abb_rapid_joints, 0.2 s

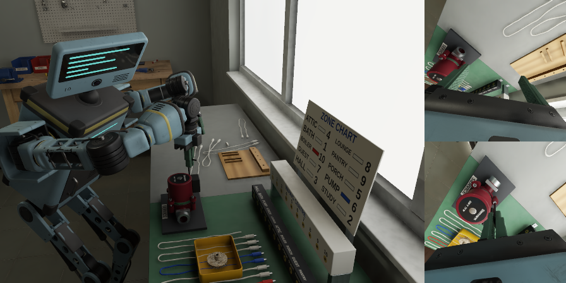R joints 129 9 -82 81 -84 101 -101, 519 6 178, -1 0 -100, 10 100 0, 4. L joints 128 54 -74 130 91 -91 51, 446 191 199, 32 -15 -94, 42 91 0, 110. Torso joints 348. Base. Camera 997 -986 737, -33 85 -40, 94 35 -4
T_ROB_R: MoveAbsJ [128.9,8.8,-82.0,80.8,-83.6,100.5,-101.1], vmax, fine, tool0;
T_ROB_R: g_MoveTo 4.4;
T_ROB_L: MoveAbsJ [127.9,54.4,-74.1,129.5,90.9,-90.9,50.6], vmax, fine, tool0;
T_ROB_L: g_MoveTo 109.9;
Set_torso [347.9];
Set_base [0.0,0.0,0.0];

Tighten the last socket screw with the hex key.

T_ROB_R: MoveAbsJ [128.8,8.7,-81.8,80.6,-83.9,100.7,-124.9], vmax, fine, tool0;
T_ROB_R: g_MoveTo 0.3;
T_ROB_L: MoveAbsJ [127.7,54.4,-74.2,129.5,90.7,-90.8,50.6], vmax, fine, tool0;
Set_torso [348.9];
Set_base [0.0,-0.1,0.0];
